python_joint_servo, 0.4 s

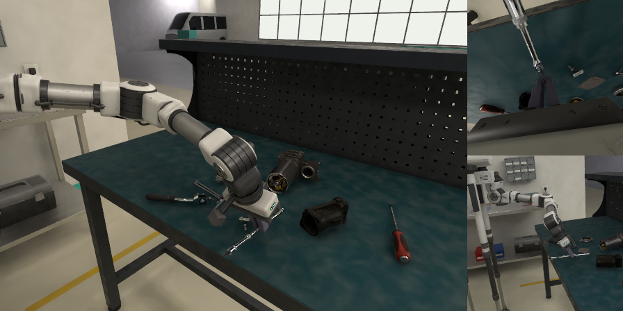R joints 21 82 96 82 123 89 74, 613 -516 55, 44 -1 -90, -1 100 -2, 7. Torso joints 674. Camera 124 -827 478, 72 58 -40, 63 -78 1
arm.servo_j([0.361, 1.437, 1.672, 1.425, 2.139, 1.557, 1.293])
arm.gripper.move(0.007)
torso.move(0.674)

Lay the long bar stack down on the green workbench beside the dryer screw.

arm.servo_j([0.394, 1.398, 1.743, 1.398, 2.213, 1.519, 1.269])
arm.gripper.move(0.000)
